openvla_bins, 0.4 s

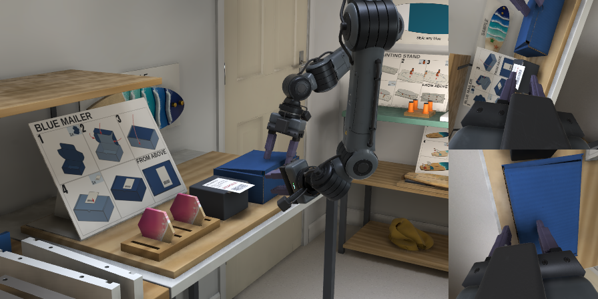R 153 25 1757, -24 96 15, -86 -28 43, 56. L 125 81 1529, -52 6 85, 37 92 16, 30. Base. Camera 589, -1 -97 -25

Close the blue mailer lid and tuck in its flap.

128 134 130 112 135 102 151 107 141 136 111 135 143 82 128 128 128
